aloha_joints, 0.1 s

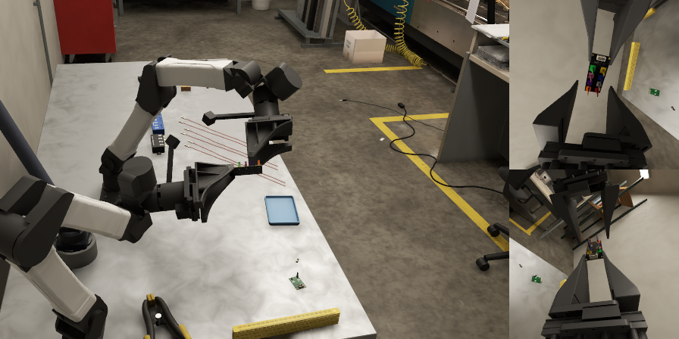R joints 53 -21 153 -55 144 101, 360 -89 287, 99 -3 13, -13 -36 92, 29. L joints 29 33 49 50 35 47, 408 -72 302, -2 -93 -38, 13 37 -92, 52. Camera 275 -1005 865, 13 84 -53, 99 -12 5
[0.502, 0.568, 0.862, 0.869, 0.605, 0.813, 0.70, 0.927, -0.368, 2.672, -0.961, 2.519, 1.759, 0.38]

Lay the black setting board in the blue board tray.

[0.514, 0.572, 0.881, 0.840, 0.608, 0.829, 0.70, 0.927, -0.368, 2.672, -0.960, 2.519, 1.760, 0.25]
